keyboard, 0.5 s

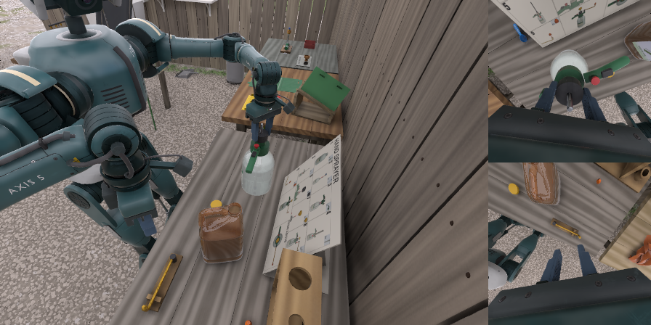R -172 408 271, -1 100 1, 43 1 -90, 31. L 74 487 671, -1 100 0, -79 -1 -61, 47. Base. Camera 746, 2 68 74, 100 -3 0

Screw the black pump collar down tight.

L> r1 e4 x10
